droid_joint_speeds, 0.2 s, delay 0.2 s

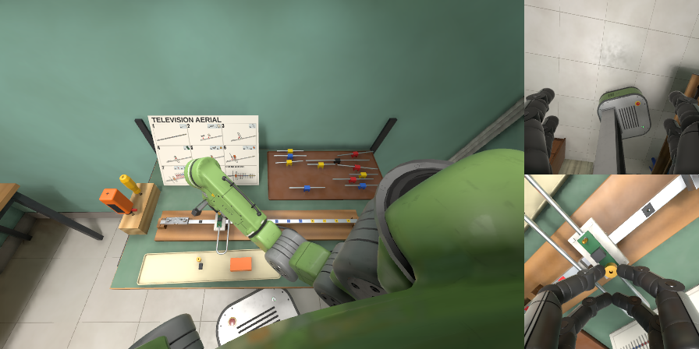R joints -26 -1 33 84 109 155 111, 456 -37 81, 3 -7 -100, 89 45 0, 11, tips 18 -14 147, 18 14 146, -18 7 144, -18 -7 144. L joints 100 -30 74 73 69 -158 132, 20 541 134, 0 0 -100, 96 -28 0, 126, tips 18 74 147, 18 -74 147, -18 -74 147, -18 74 147. Torso joints 798. Base. Head -25 55. Camera 97 -29 774, 52 -24 -82, -42 -91 0

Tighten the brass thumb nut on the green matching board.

[0.01, -0.10, 0.19, -0.13, 0.43, -0.42, -1.76, 0.86, 0.000, -0.010, 0.003, 0.000, 0.009, 0.002, 0.000, 0.015, 0.001, 0.000, -0.015, 0.001, 0.00, 0.00, 0.00, 0.00, 0.00, 0.00, 0.00, 0.00, 0.000, 0.000, 0.000, 0.000, 0.000, 0.000, 0.000, 0.000, 0.000, 0.000, 0.000, 0.000, 0.000, 0.000, 0.000, 0.00, 0.00, 0.00]
